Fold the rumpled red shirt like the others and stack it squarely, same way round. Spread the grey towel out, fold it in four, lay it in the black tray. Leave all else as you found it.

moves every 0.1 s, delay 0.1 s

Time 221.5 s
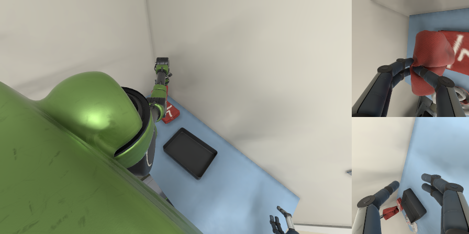C553 R623694251518558580488582444046t500468645i512531647m488531647e527658196 L468666456458579545553562442000t500513643i512499646m488498645e478621354 E548552

L501498497
hold
hold
hold
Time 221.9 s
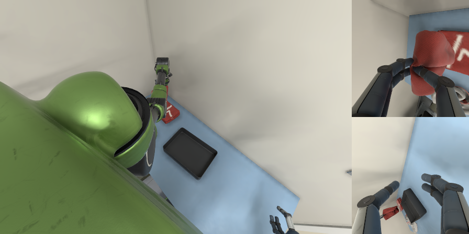C553 R623694251518558580488582444046t500468645i512531647m488531647e527658196 L468666455458579545553562442000t500513643i512499646m488498645e478621354 E548552

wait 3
L498498500
L496498503
L492498507
L490499510
L486499513
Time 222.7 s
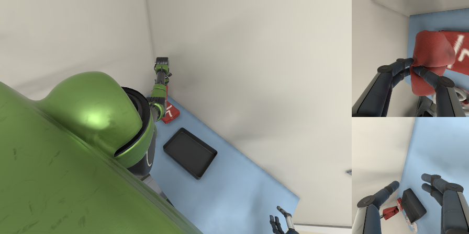C553 R623694251518558580488582444046t500468645i512531647m488531647e527658196 L467666457458579545553562442000t500513643i512499646m488498645e477619355 E548552

L484500515
L482501517
L483504517
L489511511501501500500
